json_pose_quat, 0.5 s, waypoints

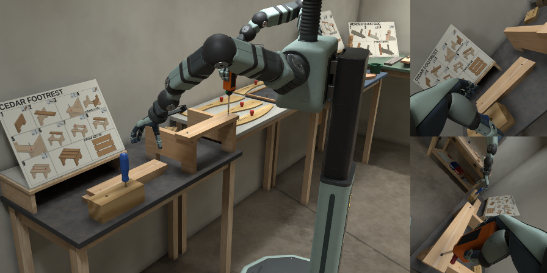R 387 -165 338, 1 1 -100, 43 90 2, 36, tips 11 15 104, 18 63 105, 4 64 105, -10 65 102. L 494 343 218, 1 1 -100, -98 17 -1, 81, tips 12 11 103, 18 -89 104, 3 -89 105, -11 -90 102. Base. Camera -245 1577 832, 36 -85 -38, -92 -40 2
{"right": {"position": [0.387, -0.165, 0.338], "rotation": [0.005, 0.219, 0.976, 0.007], "gripper": 0.036, "thumb": [0.011, 0.015, 0.104], "index": [0.018, 0.063, 0.105], "middle": [0.004, 0.064, 0.105], "ring": [-0.010, 0.065, 0.102]}, "left": {"position": [0.494, 0.343, 0.218], "rotation": [0.005, -0.643, 0.766, -0.001], "gripper": 0.081, "thumb": [0.012, 0.011, 0.103], "index": [0.018, -0.089, 0.104], "middle": [0.003, -0.089, 0.105], "ring": [-0.011, -0.090, 0.102]}, "base": [0.000, 0.000, 0.000]}

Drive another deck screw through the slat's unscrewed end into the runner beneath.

{"right": {"position": [0.385, -0.168, 0.326], "rotation": [0.002, 0.223, 0.975, 0.005], "gripper": 0.021, "thumb": [0.016, 0.052, 0.091], "index": [0.017, 0.042, 0.100], "middle": [0.004, 0.053, 0.102], "ring": [-0.011, 0.058, 0.101]}, "left": {"middle": [0.003, -0.090, 0.105]}}
